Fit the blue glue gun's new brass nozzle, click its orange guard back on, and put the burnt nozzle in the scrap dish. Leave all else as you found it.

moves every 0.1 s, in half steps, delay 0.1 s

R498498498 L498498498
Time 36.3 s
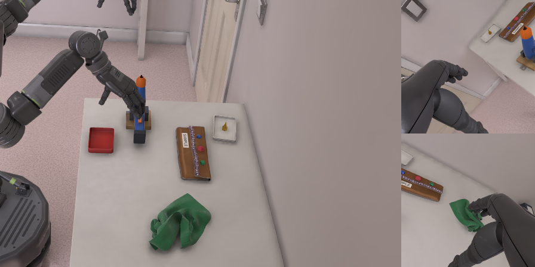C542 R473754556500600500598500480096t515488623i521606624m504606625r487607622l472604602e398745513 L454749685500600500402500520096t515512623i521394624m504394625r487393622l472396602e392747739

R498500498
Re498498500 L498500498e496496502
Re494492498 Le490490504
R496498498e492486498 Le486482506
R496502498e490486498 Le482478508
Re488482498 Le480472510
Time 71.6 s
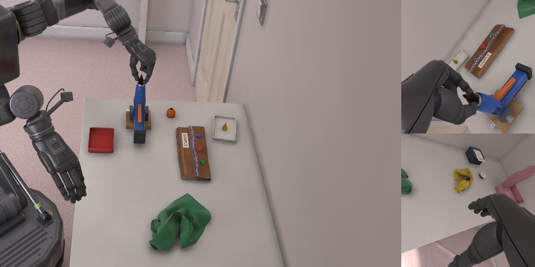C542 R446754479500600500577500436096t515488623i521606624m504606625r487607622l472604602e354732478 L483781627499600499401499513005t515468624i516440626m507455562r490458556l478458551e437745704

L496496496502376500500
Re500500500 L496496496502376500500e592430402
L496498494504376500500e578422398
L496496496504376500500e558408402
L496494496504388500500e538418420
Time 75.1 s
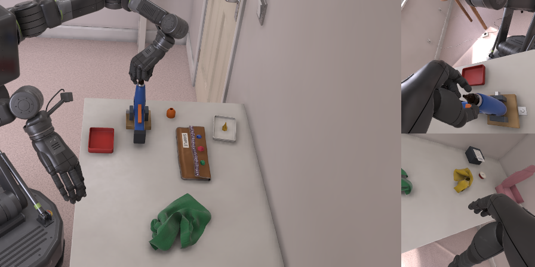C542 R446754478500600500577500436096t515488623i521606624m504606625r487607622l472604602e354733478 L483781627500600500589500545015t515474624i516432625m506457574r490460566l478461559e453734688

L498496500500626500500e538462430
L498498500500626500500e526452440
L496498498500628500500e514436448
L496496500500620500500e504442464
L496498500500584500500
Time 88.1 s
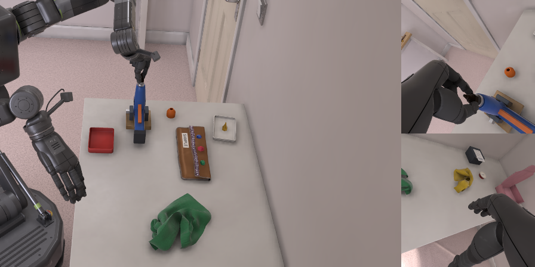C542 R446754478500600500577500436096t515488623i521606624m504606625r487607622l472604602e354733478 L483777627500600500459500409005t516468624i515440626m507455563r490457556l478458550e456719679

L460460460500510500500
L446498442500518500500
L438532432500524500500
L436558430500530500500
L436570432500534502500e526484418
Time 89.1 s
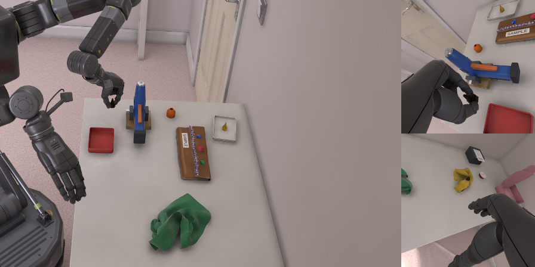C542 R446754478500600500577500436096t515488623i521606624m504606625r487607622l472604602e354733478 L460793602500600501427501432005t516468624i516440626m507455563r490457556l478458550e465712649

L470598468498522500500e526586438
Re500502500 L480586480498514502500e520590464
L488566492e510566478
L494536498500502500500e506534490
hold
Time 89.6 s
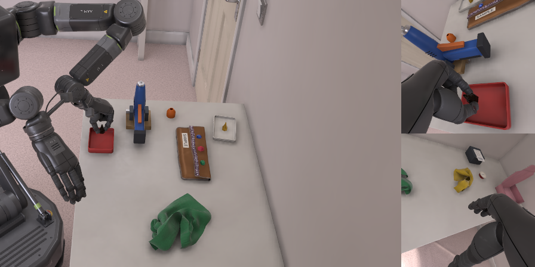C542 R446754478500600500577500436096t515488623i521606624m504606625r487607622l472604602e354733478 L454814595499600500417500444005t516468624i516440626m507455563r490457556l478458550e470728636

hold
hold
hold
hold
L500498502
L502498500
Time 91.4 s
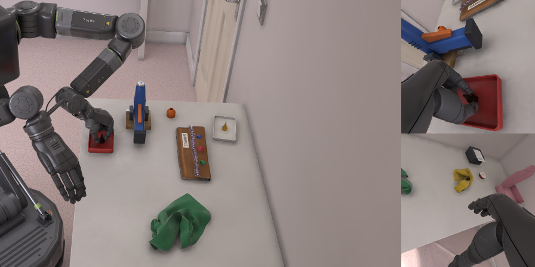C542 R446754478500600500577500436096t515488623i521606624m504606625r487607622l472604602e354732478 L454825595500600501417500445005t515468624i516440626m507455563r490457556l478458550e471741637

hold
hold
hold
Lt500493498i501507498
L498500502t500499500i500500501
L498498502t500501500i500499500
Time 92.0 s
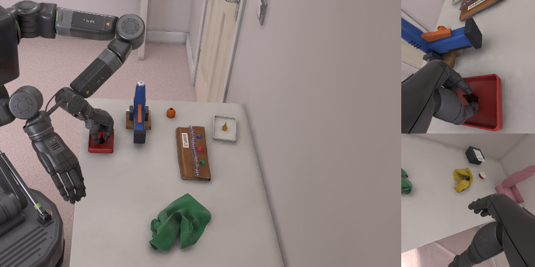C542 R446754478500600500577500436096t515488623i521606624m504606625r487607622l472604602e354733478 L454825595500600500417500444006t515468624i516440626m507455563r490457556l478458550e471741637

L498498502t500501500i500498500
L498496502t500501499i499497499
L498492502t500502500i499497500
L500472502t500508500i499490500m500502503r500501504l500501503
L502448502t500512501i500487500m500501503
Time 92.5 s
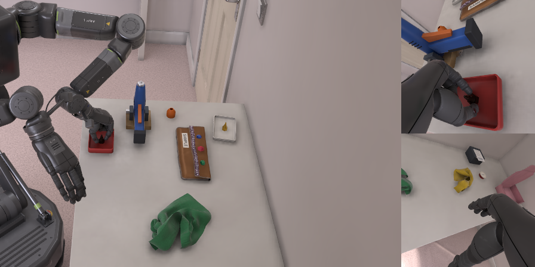C542 R446754478500600500577500436096t515488623i521606624m504606625r487607622l472604602e354733478 L454824595500600501417500445011t515472624i515436626m507455563r490457556l478458551e471741637

L508418502498502500500t500509500m500501507r501503504l501502506
L516398506500504500500m500500506r500501505l501501503e494442546
L532388510500508500500i500499500m499500506r500501505e488434562
L550392516500512500500m499500504r500499503l500500502e480438578
L570408522500514500500m500500503r500500502
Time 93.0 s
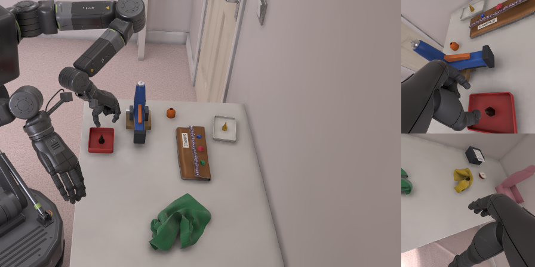C542 R446754478500600500577500436096t515488623i521606624m504606625r487607622l472604602e354732478 L459803596500600500415500448027t515482624i515424626m506456572r490460564l478460556e470730646

L588424528500516500500r500500502
L604444532500518498500l501500502
L612464534500522498500
L616484536500524498500
L616498536500524498500
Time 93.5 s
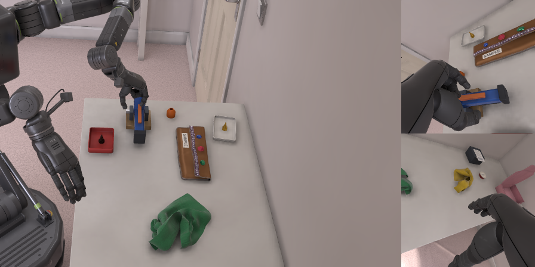C542 R446754478500600500577500436096t515488623i521606624m504606625r487607622l472604602e354732478 L482789603499600500408499461027t515482624i515424626m506456574r490460566l479461559e463726669

L616508534500524498500
L614516534500524498500
L616524534500524498500
L614530534500524498500e494510508
L614532534500524498500e500504500
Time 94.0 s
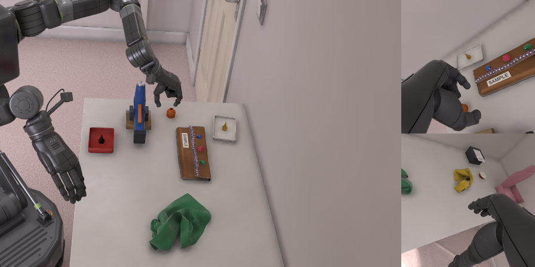C542 R446754478500600500577500436096t515488623i521606624m504606625r487607622l472604602e354732478 L510792611499600500402499479027t515482624i515424626m506456574r490460566l479461559e458731680

L612532532500524498500
L612532532500522498500
L610536532500520498500
L610538532500518498500
L610542530500516498500
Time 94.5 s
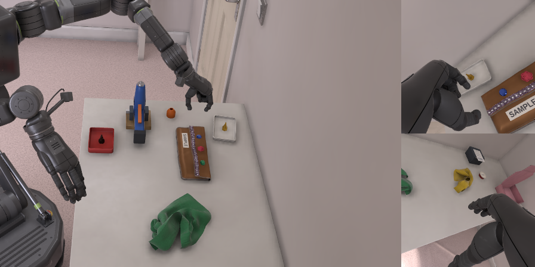C542 R446754478500600500577500436096t515488623i521606624m504606625r487607622l472604602e354733478 L537801619499600500400499497027t515482624i515424626m506456574r490460566l479461559e460733677

L608544528500514498500
L600548526500510498500
L578548520500506498500
L552546512
L526530504
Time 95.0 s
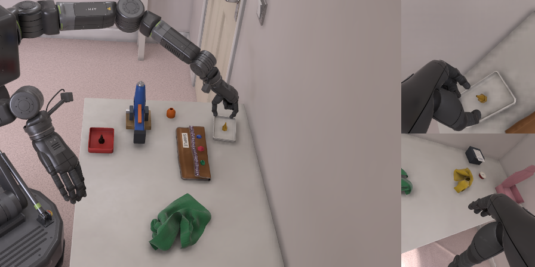C542 R446754478500600500577500436096t515488623i521606624m504606625r487607622l472604602e354733477 L561811626499600500400499506027t515482624i515424626m506456574r490460566l479461559e467739661

L508514500
hold
hold
hold
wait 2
L494496498
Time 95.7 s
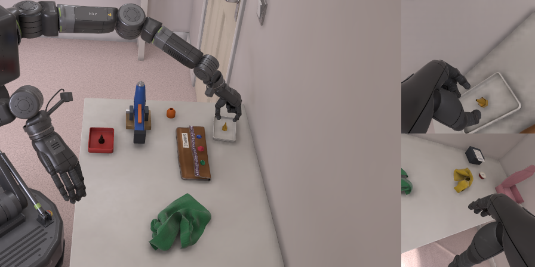C542 R446754478500600500577500436096t515488623i521606624m504606625r487607622l472604602e354733477 L563815627500600500400500506027t515482624i515424626m506456574r490460566l479461559e469743656

L494496498
hold
hold
L496508498t500498500i500504499e502502490
L496520498t500495500i500506499e502510488
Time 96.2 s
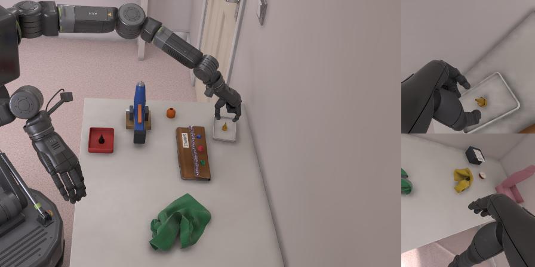C542 R446754478500600500577500436096t515488623i521606624m504606625r487607622l472604602e354733477 L563815626500600500400500506027t515482624i515425626m506456574r490460566l479461559e469743657

L496530498i500505500e502514484
L496532500t500496500i500503500
L496528500t500497500i500504500
L496524500t500497500i500504500
L496516498t500496500i500504500
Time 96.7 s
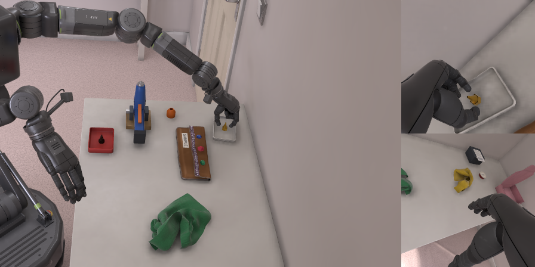C542 R446754478500600500577500436096t515488623i521606624m504606625r487607622l472604602e354733477 L563822626499600500400499506017t515476624i515432625m506456574r490460566l479461559e469746654

L496510498t500496500i500504500
L496504498t500496500i500504500
Lt500496500i500504500
Lt500496500i500504500
Lt500496500i500505500
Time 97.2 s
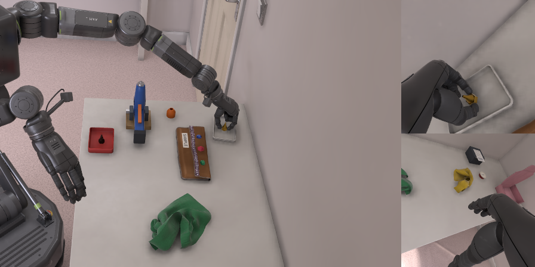C542 R446754478500600500577500436096t515488623i521606624m504606625r487607622l472604602e354733477 L563825626500600500400500506008t515470624i515437625m506456574r490460566l479461559e469748653

Lt500496500i500503500
Lt501495498i501505498r500500499
Lt501489496i502511496m500500497r500500497l500500498
Lt502484495i503516494
Lt501484495m500500497r500500497l501500497
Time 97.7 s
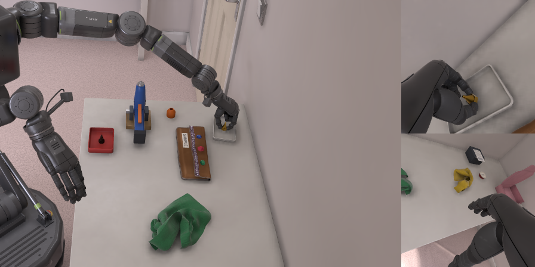C542 R446754478500600500577500436096t515488623i521606624m504606625r487607622l472604602e354733477 L563825626500600500400500506005t515468624i516440625m507456572r490460564l479461558e469748653

L498494502i502516494m500500497r500500497
Lm500500497r500500497l501499498
Lm500500497r500500497l500500498
hold
L496496500m500500497r500499497l500500498
hold
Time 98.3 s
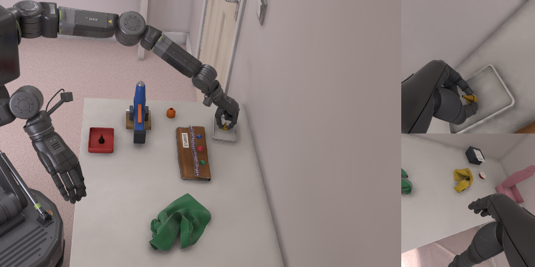C542 R446754478500600500577500436096t515488623i521606624m504606625r487607622l472604602e354733477 L563825626500600500400500506005t515468624i516440625m507456567r490460560l479460554e469748653

L494484500m500500497r500499498l500499498
L490462500
L478434500500496500500t502485495m500499498r499499498
L460410500500488500500
L438400500500478500500m500499499r500499499l500499499
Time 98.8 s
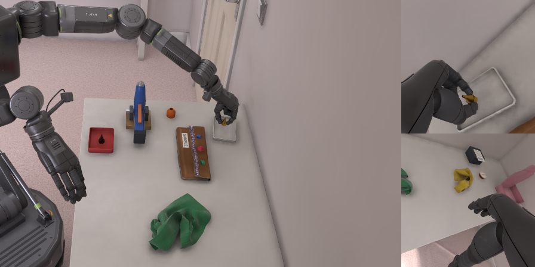C542 R446754478500600500577500436096t515488623i521606624m504606625r487607622l472604602e354733477 L561817626500600500400500504005t515468624i516440625m507455564r490458557l478459552e469743657

L422400500500470500500
L410406498500460500500
L402416500500454500500
L398422498500448500500
L394426500500444502500
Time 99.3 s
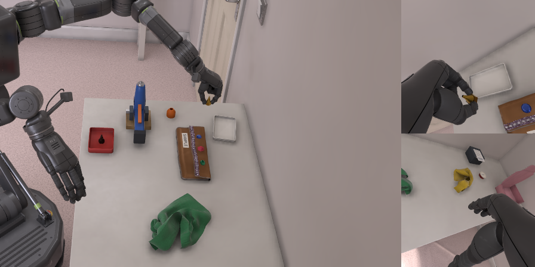C542 R446754478500600500577500436096t515488623i521606624m504606625r487607622l472604602e354733477 L542796626501600500403501475005t515468624i516440625m507455563r490458556l478458551e462732674

L392430500500442502500
L390434500500442502500
L388438500502442502500
L384438498502442504500
L386446500502448504500e498476496
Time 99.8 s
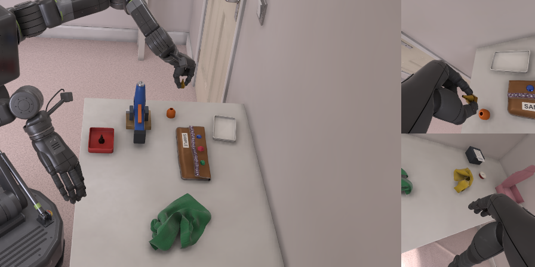C542 R446754478500600500577500436096t515488623i521606624m504606625r487607622l472604602e354733478 L516780627502600500425501434005t515467624i516440625m507455563r490458556l478458551e458729680

L388452498500454504500e498476496
L392462498500462504500e494462496
L390476498500468504500e488448498
L396496500502474502500e486444498
L424520502502484502500e494478500
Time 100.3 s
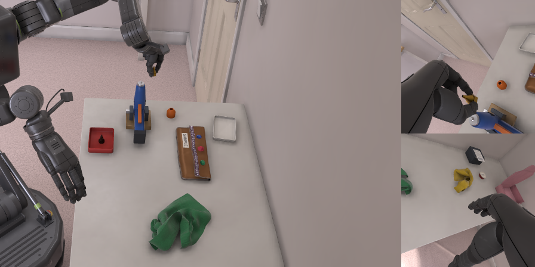C542 R446754478500600500577500436096t515488623i521606624m504606625r487607622l472604602e354733478 L491771627501600499451500413005t515467624i516440625m507455563r490458556l478458551e457722680

L456534500
L480528500500498504500
hold
hold
hold
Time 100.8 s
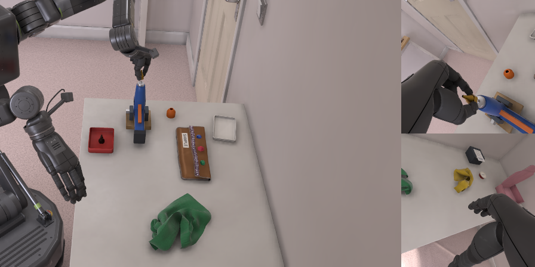C542 R446754478500600500577500436096t515488623i521606624m504606625r487607622l472604602e354733478 L483777627500600500455500411005t515467624i516440625m507455563r490458556l478458551e456720680

L496504500
L498510500
L500516500
L500514500
L498512500
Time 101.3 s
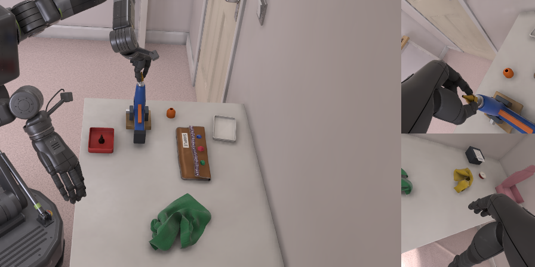C542 R446754478500600500577500436096t515488623i521606624m504606625r487607622l472604602e354733478 L483779627500600500455500411005t515467624i516440625m507455563r490458556l478458551e456720680

L496506500
hold
hold
L494498498500516500500
L494498498500534500500t502486496i503515495r499499500
L494498498500562500500
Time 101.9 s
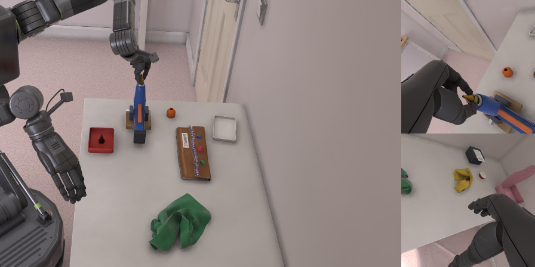C542 R446754478500600500577500436096t515488623i521606624m504606625r487607622l472604602e354732478 L483780627500600500453500412005t515467624i516440625m507455563r490458556l478458551e456721680

L494498498500586500500t500487496i502514495e464568568
L494498498498608500500t500488496
L496500498498620500500
L496498500500622500500e410606586
L494498500500622498500e404582572
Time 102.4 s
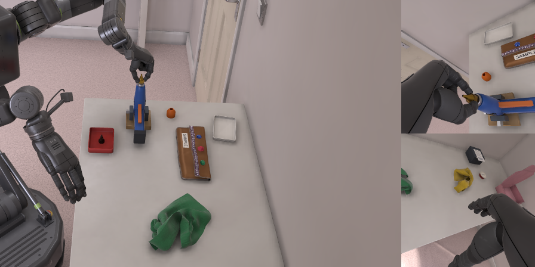C542 R446754479500600500577500436096t515488623i521606624m504606625r487607622l472604602e354733478 L483780627499600500407499464005t516467624i515439625m507455563r490457556l478458551e446738696

L494498500500618498500e408550560
L496498500500614498500e424522546
L498498500498612500500
L498498500498612500500
L498498500498610500500e496508500
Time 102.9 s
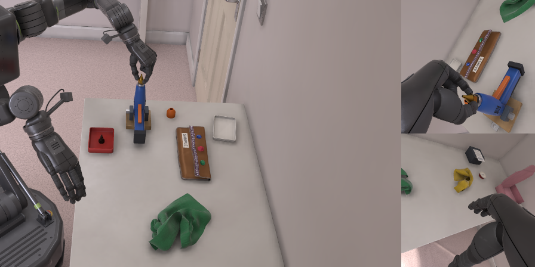C542 R446754478500600500577500436096t515488623i521606624m504606625r487607622l472604602e354733477 L483781627500600501417499556005t515467624i515439625m507455563r490457556l478458551e428749709

L498498500498612500500
L498498500498616500500
L498498500500622500500
L498498498500624500500
L498498498500628500500
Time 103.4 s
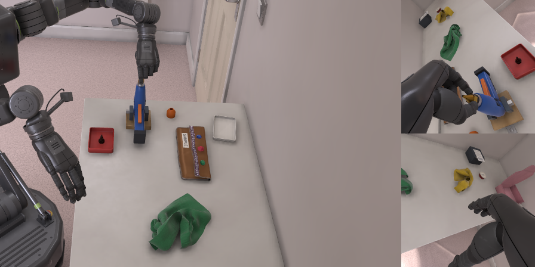C542 R446754479500600500577500436096t515488623i521606624m504606625r487607622l472604602e354732478 L483781627500600501506499600005t516467624i515439625m507455563r490457556l478458551e437744703

L498498498498626500500
L498498498498628500500
L498498498500628500500
Re502502500 L498498498500628498500e564458418
L496498498500628498500
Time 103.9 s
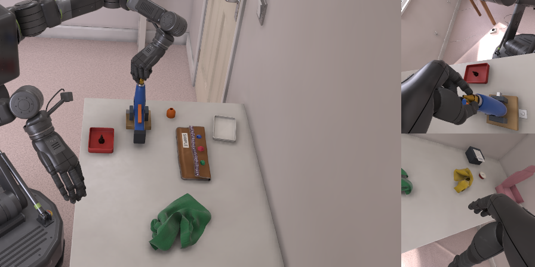C542 R446754479500600500577500436096t515488623i521606624m504606625r487607622l472604602e354732478 L483781627499600500584501554005t516468624i516440625m507455563r490457556l478458551e452735690

L498498498500626498500e542466430
L498498498502626498500e532454434
L498498498502626498500t498488496e520438442
L496498498502616498500e508438458
L496498498500576500500
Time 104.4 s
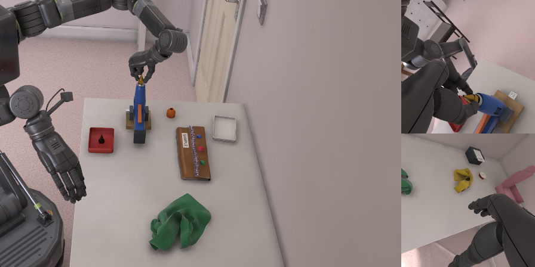C542 R446754479500600500577500436096t515488623i521606624m504606625r487607622l472604602e354733478 L483781627500600500589500455005t517468624i516440625m507455563r490457556l478458551e461725674

L496498498500534500500
hold
hold
L496498498500498498500t497488497i502513496
L496498498500488498500t499494498i501506498
